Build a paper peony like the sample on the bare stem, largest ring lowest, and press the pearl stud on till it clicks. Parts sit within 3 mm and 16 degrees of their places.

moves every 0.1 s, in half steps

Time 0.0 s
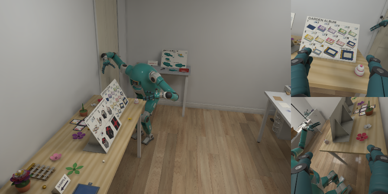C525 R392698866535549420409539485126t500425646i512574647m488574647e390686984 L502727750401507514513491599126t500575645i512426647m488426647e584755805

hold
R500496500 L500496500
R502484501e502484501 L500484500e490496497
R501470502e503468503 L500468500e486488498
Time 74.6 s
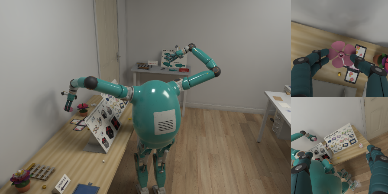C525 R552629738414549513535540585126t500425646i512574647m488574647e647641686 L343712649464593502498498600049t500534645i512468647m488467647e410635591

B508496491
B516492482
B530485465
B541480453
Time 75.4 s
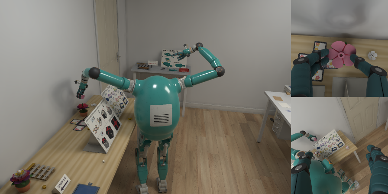C525 R574629758419549530552540576126t500425646i512574647m488574647e656641688 L350712714466593509518498598049t500534645i512468647m488467647e405635643

hold
hold
hold
hold
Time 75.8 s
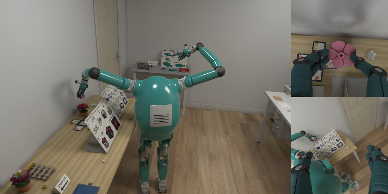C525 R573629756419550531552539576126t500425646i512574647m488574647e657641687 L350712713466593509519497598049t500534645i512467647m488467647e405635645

hold
hold
hold
hold
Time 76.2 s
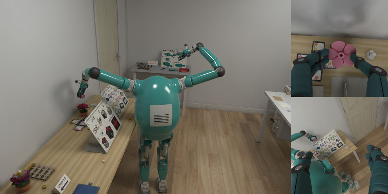C525 R574629757419550531552539576126t500425646i512574647m488574647e657641687 L350712713466593509519497598049t500534645i512467647m488467647e405635646

hold
hold
L499508502496500493500
L498518501494500486500
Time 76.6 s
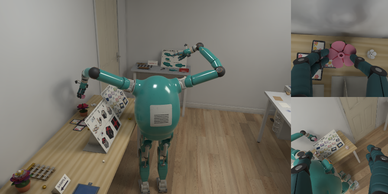C525 R574629757419549531552539576126t500425646i512574647m488574647e657641687 L350713714469595508519498598049t500534645i512467647m488467647e404636647

L497524503489500480500
L496526505488500478500
L496526505487500475500
L497526503487500475500
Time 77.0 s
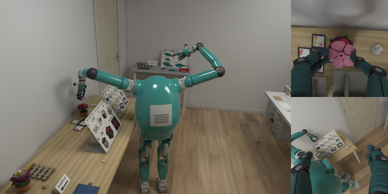C525 R574629757419550531552539576126t500425646i512574647m488574647e657641687 L350719714487599499519504598049t500534645i512467647m488467647e398639654

L497526503490500478500
L499524504491498481500
L499520502493498488500
L498516499496500493500
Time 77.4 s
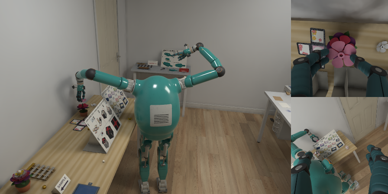C525 R574629757419550531552539576126t500425646i512574647m488574647e657641687 L350724715499600493518507598049t500534645i512467647m488467647e394643662

L499510498497500495500
hold
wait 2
L499502502
L499506502
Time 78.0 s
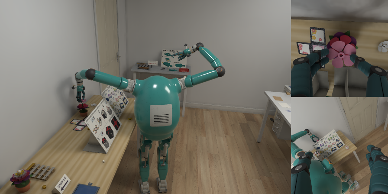C525 R574629757419550531552539576126t500425646i512574647m488574647e657641687 L350725715501600492518507598049t500534645i512467647m488467647e393644663

L502510501
L502510501498502499500
L499510502
L499510502
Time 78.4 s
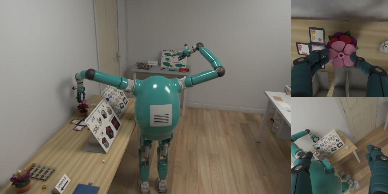C525 R574629757419550531552539576126t500425646i512574647m488574647e657641687 L350727715501600491519508598049t500534645i512467647m488467647e392645664

L500512500
L501512498
L501510498
L500510500
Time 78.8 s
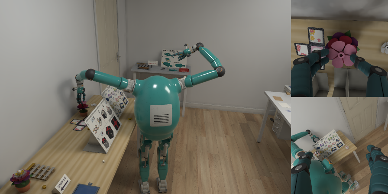C525 R574629757419550531552539576126t500425646i512574647m488574647e657641687 L350730715501600491519508598049t500534645i512467647m488467647e392645665

L500512500
L500512500
L500510500
L500510500
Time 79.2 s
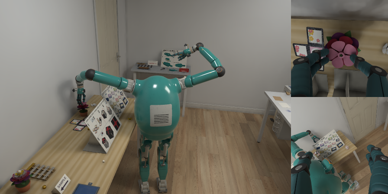C525 R574629757419550531552539576126t500425646i512574647m488574647e657641687 L350732715501600491519508598049t500534645i512467647m488467647e392646666

L500512500
L500512500
L500510500
L500510500
